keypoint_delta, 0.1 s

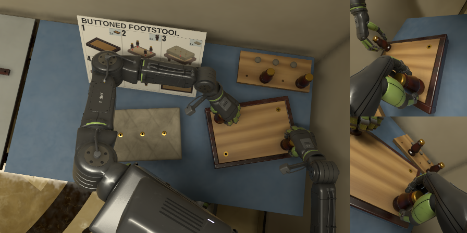R 406 1151 110, 1 100 -1, -9 1 100, 40, tips 15 20 124, 21 74 125, 4 75 125, -12 74 122, -28 76 110. L 165 1153 211, 0 100 -1, -79 0 61, 41, tips 15 -20 124, 21 -76 126, 4 -75 126, -12 -74 122, -28 -76 109. Base. Camera 1236, 0 98 18, 100 0 0

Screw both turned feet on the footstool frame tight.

R500500500499500504500500495t500503500i500498500m500500500r500497500l500497499 L500500500513500492488500510t501495500i500504499m500501499r500504500l500504500 B500500500
